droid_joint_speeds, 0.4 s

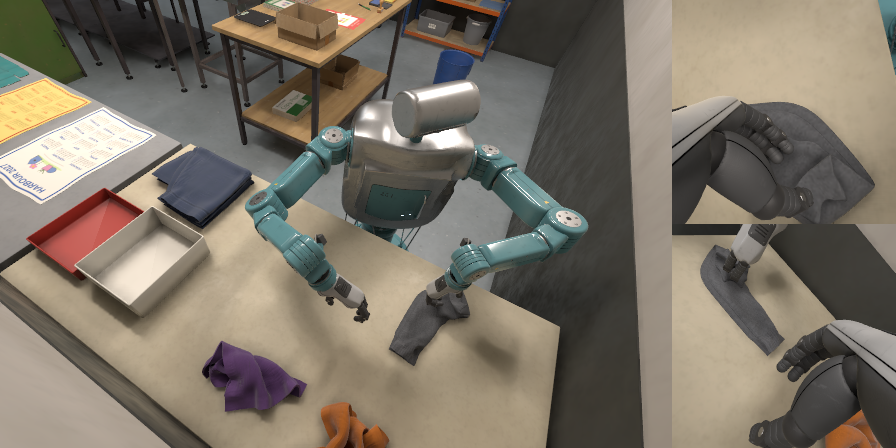R joints 92 36 -51 84 92 -86 -28, 601 -158 931, 0 0 -100, 32 95 0, 60, tips 15 9 125, 21 84 126, 4 84 125. L joints 113 30 -95 100 96 -88 -14, 500 147 855, -7 59 -80, -10 80 60, 40, tips 15 -20 124, 21 -74 125, 4 -74 125. Torso joints 155. Base. Camera 928 -207 1684, -62 0 -79, -9 99 7

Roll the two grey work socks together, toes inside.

[0.00, 0.00, 0.00, 0.00, 0.00, 0.00, 0.00, 0.37, 0.000, 0.000, 0.000, 0.000, 0.000, 0.000, 0.000, 0.000, 0.000, -0.03, 0.12, 0.11, 0.07, 0.05, 0.18, -0.04, 0.49, 0.000, 0.010, 0.000, 0.000, -0.012, 0.000, 0.000, -0.014, 0.000, 0.000, 0.000, 0.000, 0.000]
